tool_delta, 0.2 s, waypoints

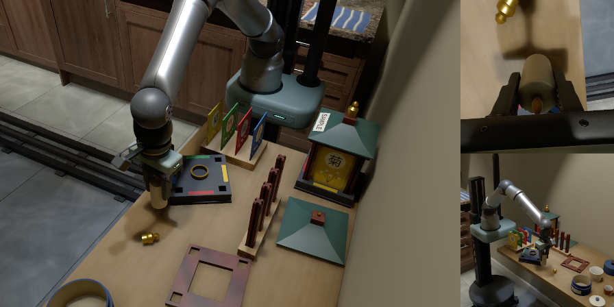R -119 604 558, 0 100 0, -85 0 52, 37. Camera 686, 5 65 76, 100 -8 0

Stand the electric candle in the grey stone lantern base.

R461494474500500500495
